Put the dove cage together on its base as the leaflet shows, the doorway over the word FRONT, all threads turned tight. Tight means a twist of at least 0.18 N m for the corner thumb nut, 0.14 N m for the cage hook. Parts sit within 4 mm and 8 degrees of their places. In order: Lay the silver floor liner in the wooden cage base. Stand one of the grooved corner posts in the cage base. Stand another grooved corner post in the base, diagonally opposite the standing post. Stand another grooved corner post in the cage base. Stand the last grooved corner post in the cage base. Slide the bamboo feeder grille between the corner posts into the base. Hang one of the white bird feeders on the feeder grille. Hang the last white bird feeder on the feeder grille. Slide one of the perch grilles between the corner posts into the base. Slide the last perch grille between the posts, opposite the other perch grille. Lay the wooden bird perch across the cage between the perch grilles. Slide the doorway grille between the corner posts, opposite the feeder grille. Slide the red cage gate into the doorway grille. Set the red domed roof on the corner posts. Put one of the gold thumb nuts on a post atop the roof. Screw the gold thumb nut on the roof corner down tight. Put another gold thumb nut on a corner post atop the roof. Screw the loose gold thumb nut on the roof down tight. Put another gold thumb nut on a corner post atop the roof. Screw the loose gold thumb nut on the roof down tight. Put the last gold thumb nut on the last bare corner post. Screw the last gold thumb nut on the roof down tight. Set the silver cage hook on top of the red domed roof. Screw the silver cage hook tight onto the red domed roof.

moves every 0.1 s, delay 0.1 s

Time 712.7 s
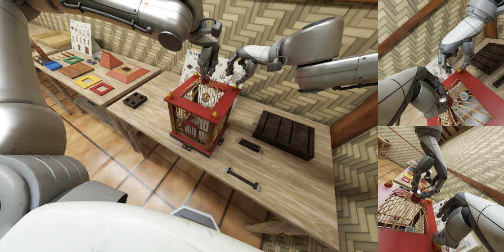C550 R544564359482594529450466580033t514526634i526575635m507575635r489544571e627500265 L516560357499600500433499426016t516465634i526433635m506433635r489457569e411501328

L499498499500545499500t502475490r500500497
L500498500499543499500t502475490r500500497
L500498500499544499500t502476491r500500497
L500498500500546500500t502476490i497512496m500514494r500499497
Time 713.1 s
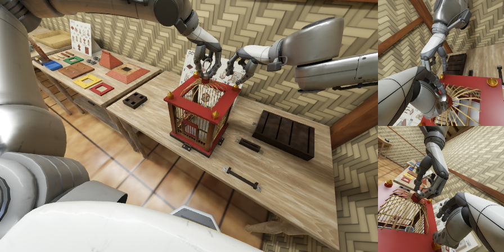C550 R544564359482594529450466580033t514526634i526575635m507575635r489544571e626500265 L515560357500600500401500485015t516465634i526434635m506433635r489457565e406506328

L501498500500547500500t501477491r500499497
L501498500499548500500t501477491i497511496m500513495e535523524
L501498499499548501500t501477491r500499498
L501498499499548501500t501478492
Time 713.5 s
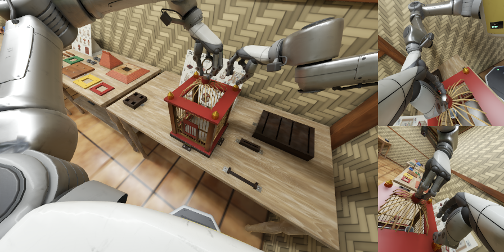C550 R544564359482594529450466580033t514526634i526575635m507575635r489544571e627500265 L516560357501600501415500553015t516465633i525433635m505433635r489456562e415516337

L501498499499542501500t501478492r500498499e545512515
L501498499500533501500t500478492
L501498498500519501500t500478492
Lt500478492m501512495
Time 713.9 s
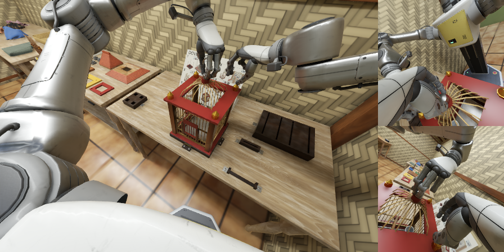C550 R543564359482594529450466580033t514526634i526575635m507575635r489544571e626500265 L516560357501600500456500590015t516465634i525433635m505433635r489453560e430521343

Lt500478492
Lt500478492
Lt499485495i499507498m500508497
Lt499484495i499508498
Lt499492498i499504499m500504498
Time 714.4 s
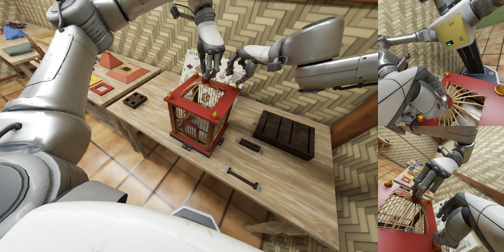C550 R543564359482594529450466580033t514526634i526575635m507575635r489544571e626500265 L516560357500600500458501591016t516466634i526433635m506433635r489453560e433522343

L500498499501499500500t500499500i499500500m500501500
L500498499501497500500t500500499i500499500m500499500
L500499499500496500500
L500499499500492500500t500500499i500499500m500499500
L500499498500486500500
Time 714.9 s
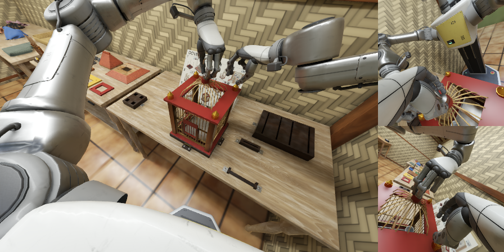C550 R543564359482594529450466580033t514526634i526575635m507575635r489544571e626500265 L516559357500600500455500589020t516468634i526431635m506432636r489453560e432522343

L499499498500475500500t499504500i499495499m500495499e479493494
L499499498500463500500t499505501i500495500r500502505
L498499498500455500500i500496500m501496500r500503507
L498499498500452499500t500502500i500499500r500503507e463482480
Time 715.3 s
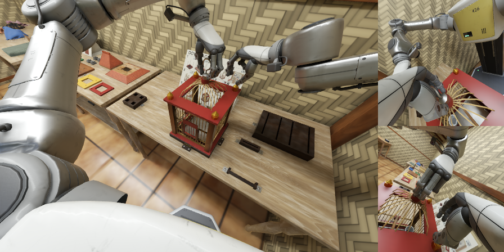C550 R543564359482594529450466580033t514526634i526575635m507575635r489544571e626500265 L516560357499600500425499567027t515471634i525427635m506428635r489454562e422519340

L499498498501452499500r500501506
L500498498501453499500t500499500
L500499497501454499500
L500500497501456499500r500500501
